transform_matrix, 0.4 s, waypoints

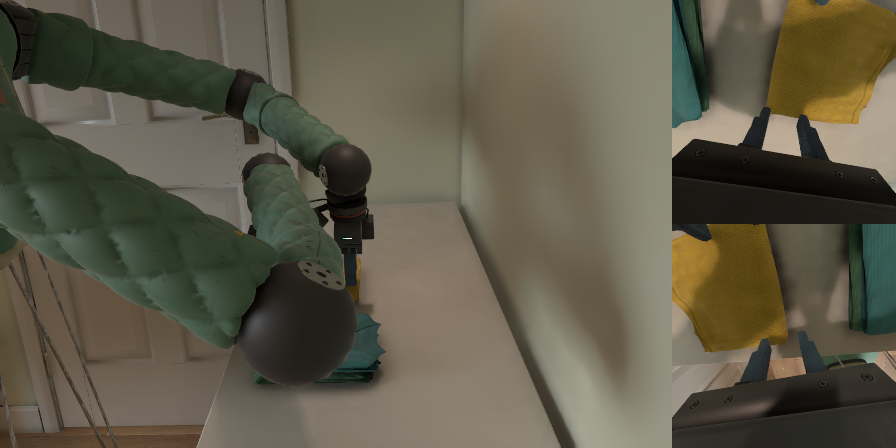R 531 114 820, 3 17 -98, -19 -97 -18, 38. L 662 107 824, 3 17 -98, 19 97 17, 38. Base. Camera 493 -974 1314, 13 93 -34, 99 -15 -5
right matrix: 0.981 -0.190 0.035 0.531 -0.193 -0.966 0.174 0.114 0.000 -0.177 -0.984 0.820; gripper: 0.038
left matrix: -0.981 0.189 0.034 0.662 0.192 0.967 0.170 0.107 -0.001 0.173 -0.985 0.824; gripper: 0.038
base: 0.000 0.000 0.000

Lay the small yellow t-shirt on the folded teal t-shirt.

right matrix: 0.981 -0.189 0.034 0.533 -0.192 -0.966 0.174 0.115 0.000 -0.177 -0.984 0.812
left matrix: -0.982 0.188 0.035 0.655 0.191 0.967 0.169 0.093 -0.002 0.173 -0.985 0.814
